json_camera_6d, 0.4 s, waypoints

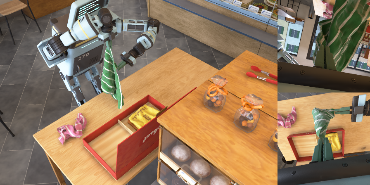R -174 -269 1621, 4 70 71, 66 -55 51, 2. L -141 -167 1851, -70 68 -23, 68 53 -50, 2. Base. Camera 1433, -2 -72 -69
{"right": {"position": [-0.174, -0.269, 1.621], "rotation": [-0.750, -0.449, 0.486, 0.660, -0.551, 0.510], "gripper": 0.002}, "left": {"position": [-0.141, -0.167, 1.851], "rotation": [0.218, 0.509, 0.833, 0.683, 0.531, -0.503], "gripper": 0.002}, "base": [0.000, 0.000, 0.000]}

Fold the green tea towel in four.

{"right": {"position": [-0.179, -0.264, 1.620], "rotation": [-0.595, -0.560, 0.577, 0.802, -0.460, 0.381], "gripper": 0.006}, "left": {"position": [-0.118, -0.187, 1.855], "rotation": [0.298, 0.456, 0.839, 0.685, 0.510, -0.520], "gripper": 0.005}, "base": [0.000, 0.000, 0.000]}
